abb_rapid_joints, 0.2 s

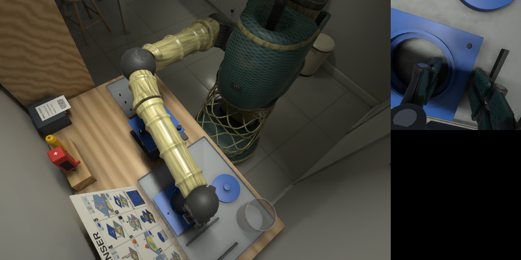R joints 107 6 77 76 109 84 -97, 787 187 36, 0 0 -100, 27 96 -1, 56. Torso joints 473. Camera 916 192 879, -42 -22 -88, -60 80 9
MoveAbsJ [106.7,5.9,76.8,76.2,109.0,83.6,-96.9], vmax, fine, tool0;
g_MoveTo 55.8;
Set_torso [472.8];

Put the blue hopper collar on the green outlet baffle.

MoveAbsJ [106.5,5.9,76.7,76.3,108.8,83.4,-96.9], vmax, fine, tool0;
